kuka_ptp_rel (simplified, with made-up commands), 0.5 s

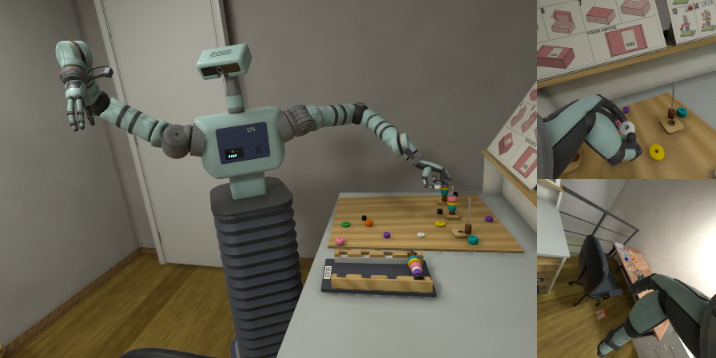R joints 40 127 -9 101 149 -91 42, 338 -421 514, 0 0 -100, 100 0 0, 81, tips 13 -10 103, 18 89 104, 3 90 105. L joints -51 78 27 108 50 -41 117, 307 621 128, 49 -19 -85, -34 -94 1, 10, tips 15 -24 91, 15 -56 91, 5 -37 54. Torso joints 400. Base. Camera 1279 -111 565, -95 15 -29, 19 97 -13

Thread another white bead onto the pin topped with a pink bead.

R: PTP_REL {A1 0.17, A2 -0.02, A3 -0.17, A4 0.01, A5 0.00, A6 -0.02, A7 -0.03}
L: PTP_REL {A1 1.51, A2 2.02, A3 2.65, A4 -11.17, A5 15.33, A6 4.44, A7 -18.40}
L: GRIP(0.0)
L: SET_thumb({thumb_x -0.5, thumb_y -2.2, thumb_z -0.9})
L: SET_index({index_x 0.4, index_y 2.2, index_z -0.8})
